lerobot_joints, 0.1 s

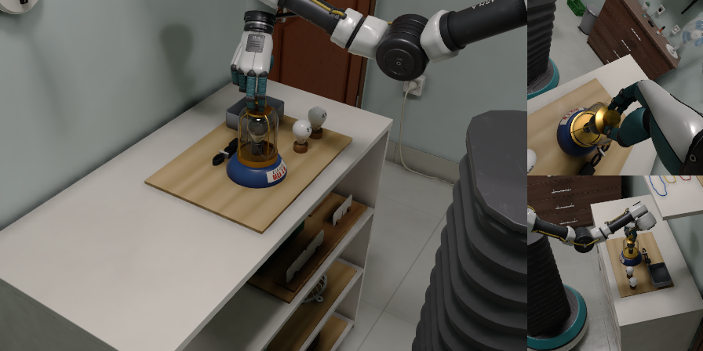R joints 45 22 64 57 -113 -85, 528 -313 184, 0 1 -100, -1 100 1, 24, tips 13 27 124, 23 66 126, 5 65 125, -10 43 56, -22 42 51. Torso joints 442. Base. Camera 326 796 803, 13 -80 -58, -98 -19 3
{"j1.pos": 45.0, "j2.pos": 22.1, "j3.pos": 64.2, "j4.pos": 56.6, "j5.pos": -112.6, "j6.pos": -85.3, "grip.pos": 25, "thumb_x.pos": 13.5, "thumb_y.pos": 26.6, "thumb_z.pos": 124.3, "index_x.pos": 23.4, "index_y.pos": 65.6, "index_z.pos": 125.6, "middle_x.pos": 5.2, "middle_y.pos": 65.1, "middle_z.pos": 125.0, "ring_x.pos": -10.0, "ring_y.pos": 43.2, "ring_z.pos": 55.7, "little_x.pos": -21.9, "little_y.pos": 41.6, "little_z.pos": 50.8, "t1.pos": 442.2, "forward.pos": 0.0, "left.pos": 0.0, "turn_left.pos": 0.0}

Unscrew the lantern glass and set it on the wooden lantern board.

{"j1.pos": 44.6, "j2.pos": 22.0, "j3.pos": 65.0, "j4.pos": 56.3, "j5.pos": -112.5, "j6.pos": -84.6, "grip.pos": 25, "thumb_x.pos": 13.5, "thumb_y.pos": 24.6, "thumb_z.pos": 124.3, "index_x.pos": 23.5, "index_y.pos": 67.6, "index_z.pos": 125.6, "middle_x.pos": 5.2, "middle_y.pos": 67.1, "middle_z.pos": 125.0, "ring_x.pos": -10.3, "ring_y.pos": 42.6, "ring_z.pos": 55.8, "little_x.pos": -21.3, "little_y.pos": 41.1, "little_z.pos": 50.9, "t1.pos": 442.3, "forward.pos": 0.0, "left.pos": 0.0, "turn_left.pos": 0.0}
